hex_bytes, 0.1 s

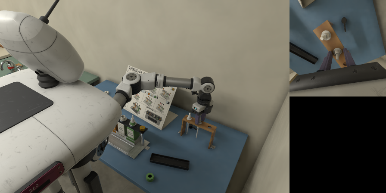R 291 704 812, -1 100 0, 81 0 58, 36. Base. Camera 852, -1 56 83, 100 1 0

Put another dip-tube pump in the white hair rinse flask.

800800800800800800FF8800800800
